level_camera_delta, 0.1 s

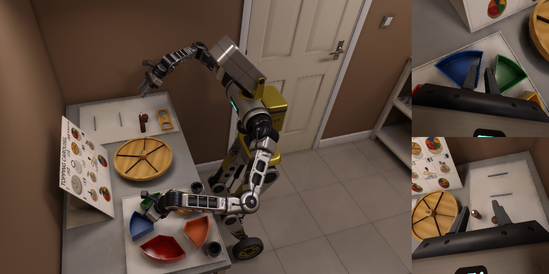R -300 951 1368, -66 70 -27, -38 0 92, 52. L -207 1115 752, -57 78 27, 44 1 90, 20. Base. Camera 1188, 2 68 74, 100 -3 0

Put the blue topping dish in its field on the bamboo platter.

R500500500 L494519504 B500500500
